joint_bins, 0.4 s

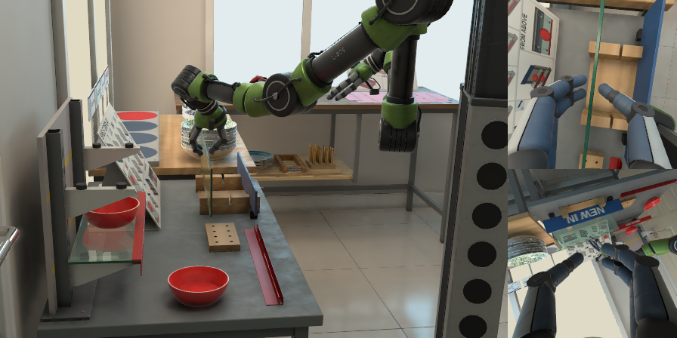R joints 87 -6 139 55 -107 -147, 274 -432 264, 64 55 -53, -46 83 31, 25, tips 0 -22 145, 12 21 146, -12 20 146. L joints -30 46 48 42 -100 46, 621 -207 122, 22 -37 -90, -93 -36 -8, 16, tips 0 17 145, 12 -16 147, -12 -16 146. Torso joints 636. Base. Camera 130 1567 591, 19 -94 -28, -98 -20 2

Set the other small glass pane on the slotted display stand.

128 128 128 128 128 128 51 128 128 128 128 128 128 128 128 128 128 137 85 126 154 105 33 128 128 128 128 128 128 128 128 128 128 128 128 128
